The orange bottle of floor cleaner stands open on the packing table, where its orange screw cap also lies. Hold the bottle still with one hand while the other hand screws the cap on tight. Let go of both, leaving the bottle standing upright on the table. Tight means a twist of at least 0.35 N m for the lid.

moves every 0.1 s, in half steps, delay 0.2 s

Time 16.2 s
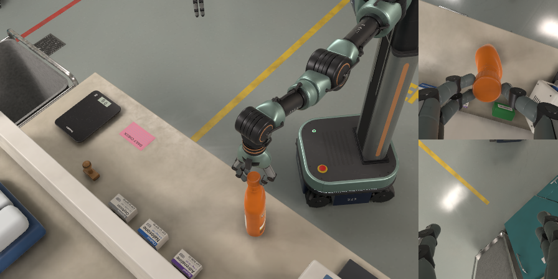C553 R467798652500600500504500400126t500425646i512574647m488574647e542766655 L510774422498600502588503453032t500524645i512475646m488476646e565731479

L505520504
L505514504t500497499i500503499m500503499
Lt500499500i500501500m500501500
Lt500502500i500498500m500498500
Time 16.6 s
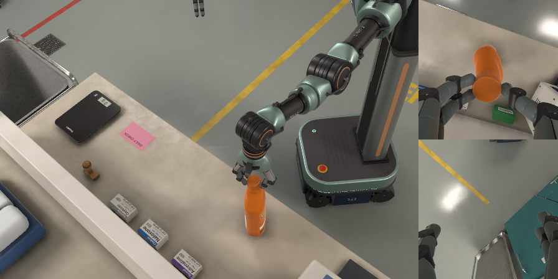C553 R467798652500600500504500400126t500425646i512574647m488574647e542766655 L510779422498600502588503453032t500524645i512475646m488476646e566735478

Lt500503500i500497500m500497500
Lt500504500i500496500m500496500
Lt500508500i500492500m500492500
Li500494500
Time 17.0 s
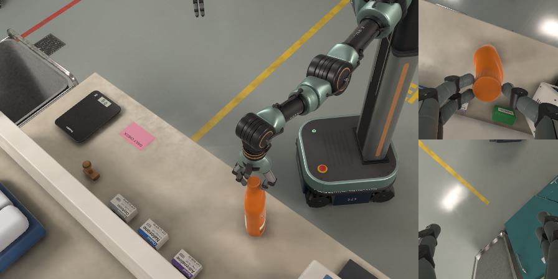C553 R467798652500600500504500400126t500425646i512574647m488574647e542766655 L510779422498600502588503453037t500527645i512473647m488474647e566736478

hold
Lm500497500
Li500499500
Lt500501500
hold
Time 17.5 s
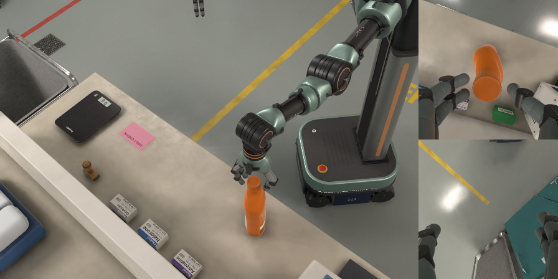C553 R467798652500600500504500400126t500425646i512574647m488574647e542766655 L510779422497600502588503453050t500534645i512467647m488467647e566735478

hold
L497496495494500506500t500508500i500492500m500492500
L488496484488500512500t500517500i500483500m500483500
L479494468482500520500t500524500i500476500m500476500
L473490458478502525500t500526500i500475500m500475500
L472488454475502529500t500523500i500477500m500478500
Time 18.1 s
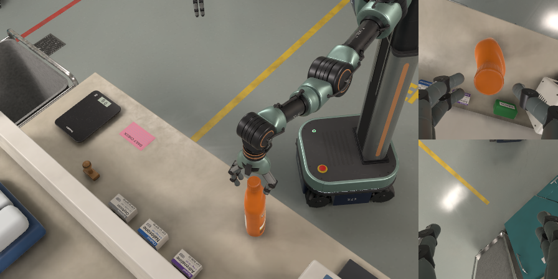C553 R467798652500600500504500400126t500425646i512574647m488574647e542766655 L508779419492600496588505453073t500546646i512456647m488456647e567737478

L476488452473502530500t500517500m500486500
L481488448471504529500t500508500i500490500m500490500
L486488448471504529500t500504499i500495499m500495499
L492486451471504529500
